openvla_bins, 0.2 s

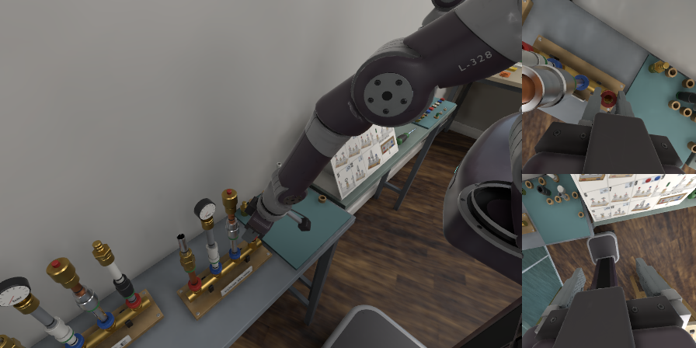R 370 -191 677, -1 76 65, 72 -45 53, 94. L -25 151 711, -37 58 73, 44 -58 68, 29. Base. Camera 677, 1 -76 -65

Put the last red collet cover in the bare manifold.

128 128 128 128 128 128 255 128 132 131 129 128 129 0 128 128 128
